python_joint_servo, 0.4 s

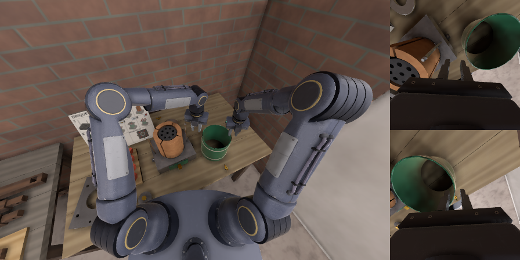R joints -9 31 -16 103 -17 47 16, 458 -248 985, 0 -1 -100, -14 -99 1, 26. L joints -17 51 25 82 -39 69 39, 475 -39 1027, 0 0 -100, -29 -96 -1, 26. Torso joints 587. Base. Camera 45 -5 1593, 60 -4 -80, -6 -100 0
right.servo_j([-0.164, 0.536, -0.276, 1.798, -0.297, 0.817, 0.274])
right.gripper.move(0.026)
left.servo_j([-0.297, 0.893, 0.443, 1.428, -0.682, 1.200, 0.687])
left.gripper.move(0.026)
torso.move(0.587)
base.move(0.000, 0.000, 0.000)

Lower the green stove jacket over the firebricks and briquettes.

right.servo_j([-0.164, 0.533, -0.276, 1.798, -0.296, 0.819, 0.273])
left.servo_j([-0.367, 1.031, 0.398, 1.335, -0.698, 1.149, 0.876])
